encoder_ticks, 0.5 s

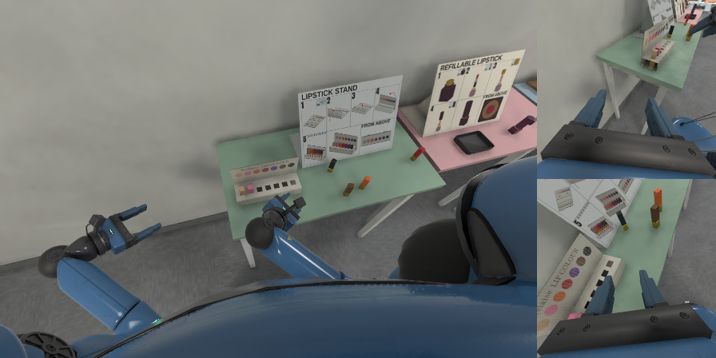R joints -44 -15 125 -53 -104 -89, 380 -168 124, 52 -58 -63, -83 -51 -22, 45. L joints 43 -3 107 66 -104 87, 438 282 128, 50 -74 -45, -86 -48 -18, 69. Torso joints 737. Base. Camera 96 -16 797, 50 -13 -86, -24 -97 0
1550,1880,3469,1445,868,1039,45,2540,2017,3263,2794,864,3043,69,737,0,0,2048

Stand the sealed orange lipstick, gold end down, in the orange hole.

1552,1879,3469,1446,870,1039,45,2538,2017,3263,2793,866,3044,69,737,-15,-98,2098
